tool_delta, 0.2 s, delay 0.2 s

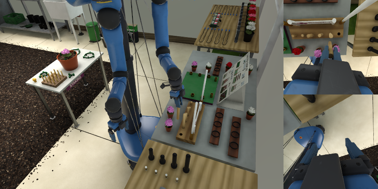R -191 876 675, 0 100 0, -63 0 -78, 94. L 168 861 863, 16 98 -12, -59 0 -81, 17. Base. Camera 1097, -5 66 75, 100 8 0

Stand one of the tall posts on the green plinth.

R500500500 L480407491502499495484 B500500500
